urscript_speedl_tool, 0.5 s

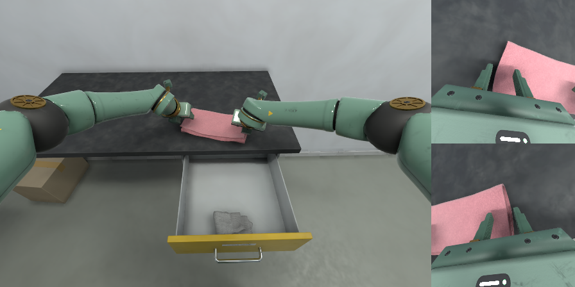R 116 489 523, 4 79 61, 97 11 -21, 45. L -123 486 572, 21 78 58, 97 -12 -19, 45. Base. Head 0 49. Camera 1366, 0 75 66, 100 0 0

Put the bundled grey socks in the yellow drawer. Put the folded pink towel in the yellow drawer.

speedl(in_tool([-0.019, 0.003, 0.022, 0.00, 0.00, 0.00]), a=5) # right
rq_move(152) # right
speedl(in_tool([-0.022, 0.002, 0.021, 0.00, 0.00, 0.00]), a=5) # left
rq_move(151) # left
set_base([0.000, 0.000, 0.000])
set_head([0.00, 0.00])
